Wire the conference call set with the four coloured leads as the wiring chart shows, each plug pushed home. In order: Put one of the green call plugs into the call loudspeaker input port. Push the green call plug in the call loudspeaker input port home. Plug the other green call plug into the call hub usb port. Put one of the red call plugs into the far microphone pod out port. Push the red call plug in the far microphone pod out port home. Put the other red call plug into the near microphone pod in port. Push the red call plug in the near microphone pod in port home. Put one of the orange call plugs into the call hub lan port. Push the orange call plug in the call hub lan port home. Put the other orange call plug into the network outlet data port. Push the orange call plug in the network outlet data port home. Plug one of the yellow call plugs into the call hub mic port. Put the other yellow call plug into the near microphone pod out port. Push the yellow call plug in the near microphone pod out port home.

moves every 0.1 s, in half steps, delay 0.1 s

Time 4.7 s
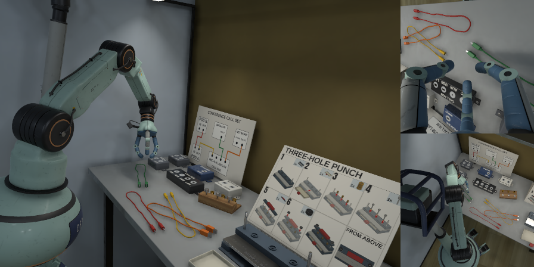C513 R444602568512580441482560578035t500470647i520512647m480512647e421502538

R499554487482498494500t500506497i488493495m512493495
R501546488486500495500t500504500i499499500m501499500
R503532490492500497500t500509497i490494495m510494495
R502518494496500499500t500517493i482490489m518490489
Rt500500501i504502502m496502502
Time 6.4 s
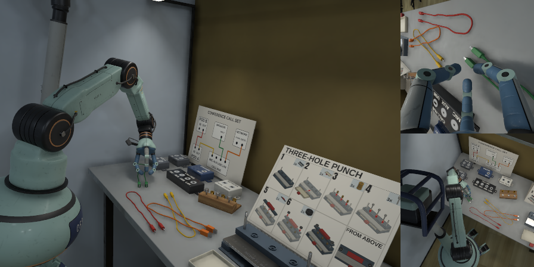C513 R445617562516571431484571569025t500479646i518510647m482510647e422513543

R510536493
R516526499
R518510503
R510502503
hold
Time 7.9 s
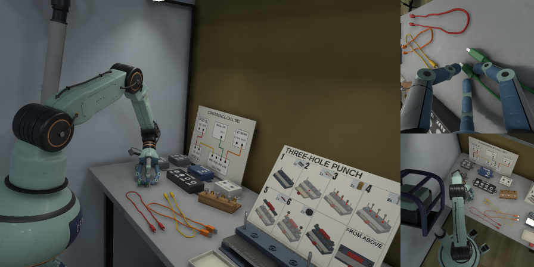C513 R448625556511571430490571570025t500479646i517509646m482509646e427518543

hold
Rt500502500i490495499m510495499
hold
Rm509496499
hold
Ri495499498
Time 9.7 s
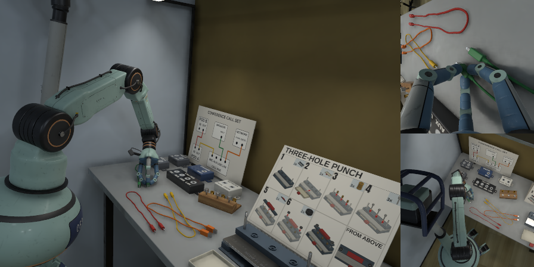C513 R448626556511571430490571570012t500481646i511502646m488502646e427518543

hold
R500496500
R500492500
R500486500
R500482500
R500478500
R500474500
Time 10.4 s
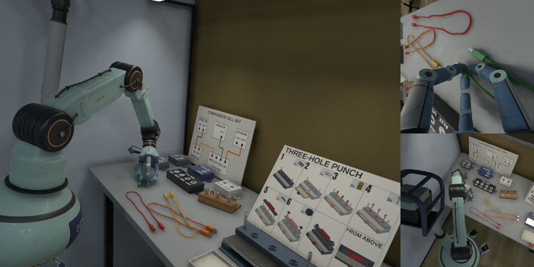C513 R448622556511571430490571570012t500481646i511502646m488502646e426515542

R500482500
hold
hold
Rt500505500i499504500m502504500
hold
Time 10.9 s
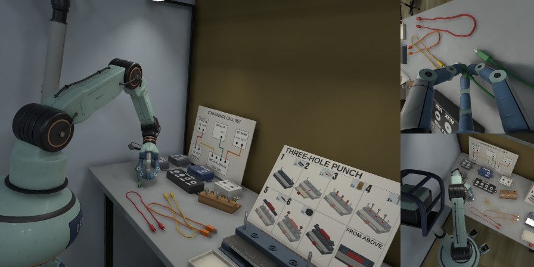C513 R448619556511571430490571570012t500482647i511502646m488502647e426513541

Rt500505500i498503500
Rt500501500
Rt500506497i488495494m512495494
Rt500512493i480490488m520490488
Rt500516491i475487483m525487483
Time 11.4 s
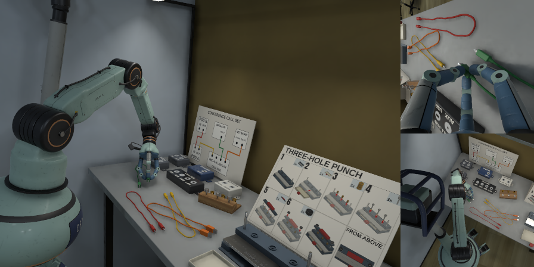C513 R448619556511571430490571570007t500490644i512504647m489504647e426513541

Rt500512493
Ri476490483m524490483
hold
Rm525491484
Rt500510495i476491484
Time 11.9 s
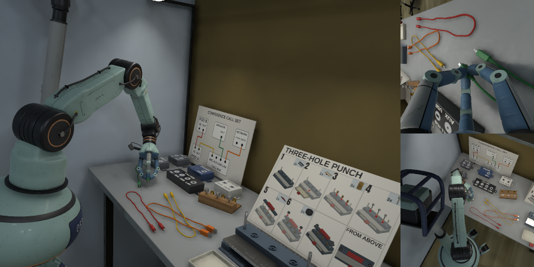C513 R448619556511571430490571570005t500491644i511503646m489503646e426513541

hold
R500496500
R500484500503500500500
R502468501504500501500
R512454504510502507500i475492483m525491483
R524446508517506514500
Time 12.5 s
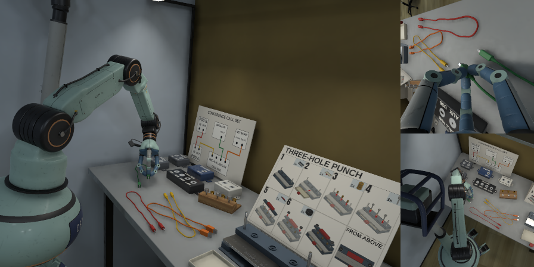C513 R449613557509574433489568573005t500491644i511503646m489503646e427507538

R538448512522508521500
R549456518525508523500
R554462521530506524500t500509495m526492483
R554470521530504524500
R553476519531504522500
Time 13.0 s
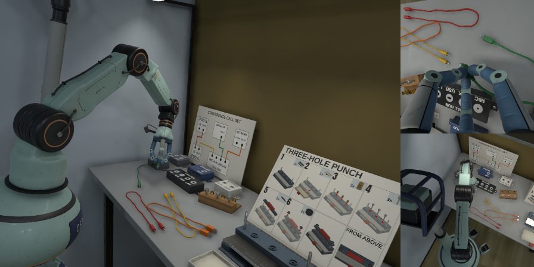C513 R460603562490587451483547586005t500492644i511504646m489503646e433500529

R555480520534502522500
R552482520533498519500
R552486520533496516500i474492483m526493483
R552490520534496515500
R552492520537494514500
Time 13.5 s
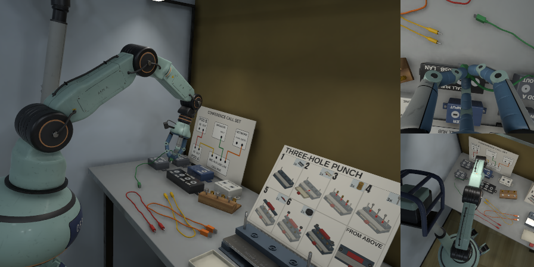C513 R475598569472594482475511596005t500492644i511504646m489504646e445500520

R553494519536494511500
R553494519536494508500
R552496520537492507500t500508496i474493484
R552498520538490505500
R554500521539490501500
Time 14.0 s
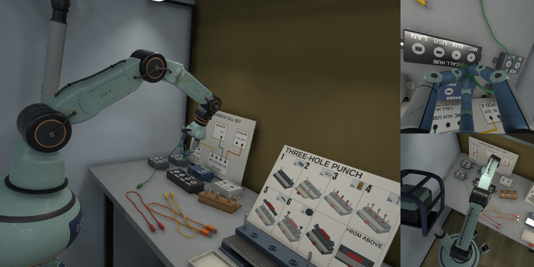C513 R489597576463592512469476592005t500492644i511504646m489504646e453505514

R555504522538492498500t500507496i474493483m527493483
R559508525538492495500
R560514523536492494500
R560528523537492492500
R555544522535492493500t500506497i473493483
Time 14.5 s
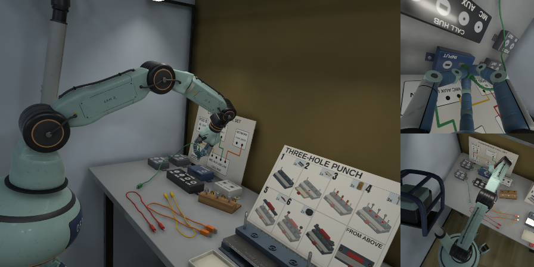C513 R505600583465584540460447575005t500492644i511504646m489504646e462515511

R536548516525494496500
R514546508516498499500m527493482
R502526501
hold
R498502499500500500500t500505497
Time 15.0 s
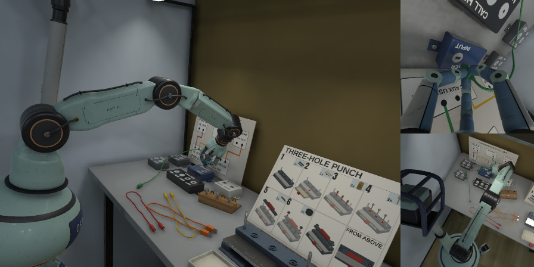C513 R510608586465579550457439567005t500492644i511504646m489504646e466524510

hold
R500502500
R500506500
R498512499502500501500i473493482m528493482
R498516496
